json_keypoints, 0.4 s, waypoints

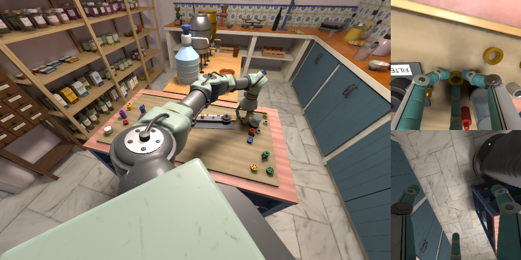R 396 -382 267, 0 0 -100, 0 100 0, 142, tips 0 -82 147, 71 41 147, -71 41 147. L 602 439 27, 0 0 -100, 100 -5 0, 26, tips 0 21 146, 18 -10 147, -19 -11 147. Base. Head 61 48. Camera 63 68 571, 32 59 -74, 87 -48 0
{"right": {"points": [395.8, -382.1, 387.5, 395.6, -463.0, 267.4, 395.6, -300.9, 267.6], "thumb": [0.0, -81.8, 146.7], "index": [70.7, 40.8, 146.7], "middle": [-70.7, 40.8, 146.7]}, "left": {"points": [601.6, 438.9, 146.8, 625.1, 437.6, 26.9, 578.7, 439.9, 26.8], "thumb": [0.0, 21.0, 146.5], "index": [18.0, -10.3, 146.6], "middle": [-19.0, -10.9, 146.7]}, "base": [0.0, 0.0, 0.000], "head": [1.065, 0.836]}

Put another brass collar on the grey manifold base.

{"right": {"points": [396.1, -381.7, 387.5, 396.0, -462.7, 267.4, 396.0, -300.6, 267.5]}, "left": {"points": [602.4, 438.6, 164.9, 617.2, 437.7, 45.0, 587.9, 439.2, 44.9], "thumb": [0.0, 11.4, 143.0], "index": [7.9, -4.8, 141.6], "middle": [-8.1, -4.9, 141.8]}, "base": [-0.1, 0.0, 0.000]}
